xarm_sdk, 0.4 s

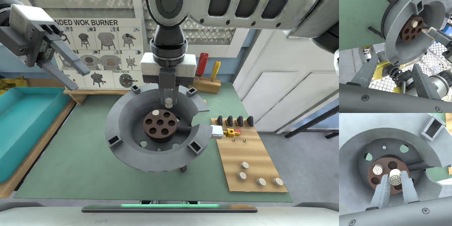R 345 3 263, 0 0 -100, -8 -100 0, 21. L 349 226 333, -33 -59 -74, 0 -78 63, 62. Base. Head 0 52. Camera 115 1 497, 62 0 -79, 0 -100 0
right.set_servo_cartesian([345.3, 2.6, 263.0, -179.8, 0.0, -4.4])
right.set_gripper_position(159)
left.set_servo_cartesian([349.4, 225.6, 333.0, 139.6, 15.1, -12.3])
left.set_gripper_position(481)
base.move(0.0, 0.0, 0.0)
head.move(0.0, 52.0)

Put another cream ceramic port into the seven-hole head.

right.set_servo_cartesian([345.5, 9.4, 223.4, -179.6, 0.0, -4.3])
right.set_gripper_position(0)
left.set_servo_cartesian([349.4, 225.1, 333.5, 139.6, 15.1, -12.3])
base.move(0.0, 0.1, 0.0)
head.move(0.1, 51.9)
